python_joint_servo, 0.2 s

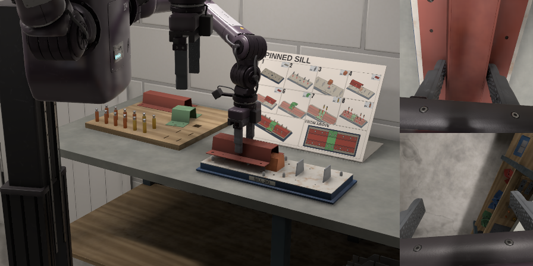R joints 2 137 27 126 -75 52 145, 350 -272 429, 0 0 -100, 0 100 0, 110. L joints 84 66 -108 111 -68 -11 110, 395 300 75, 0 -1 -100, 40 92 -1, 52. Torso joints 836. Base. Camera 593 -1474 746, -17 93 -33, 98 18 -1
right.servo_j([0.033, 2.391, 0.474, 2.200, -1.311, 0.912, 2.525])
right.gripper.move(0.110)
left.servo_j([1.461, 1.158, -1.886, 1.937, -1.188, -0.184, 1.914])
left.gripper.move(0.052)
torso.move(0.836)
base.move(0.000, 0.000, 0.000)

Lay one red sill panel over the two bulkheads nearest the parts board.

right.servo_j([0.033, 2.390, 0.473, 2.201, -1.312, 0.911, 2.524])
left.servo_j([1.457, 1.149, -1.888, 1.935, -1.190, -0.198, 1.931])
left.gripper.move(0.042)
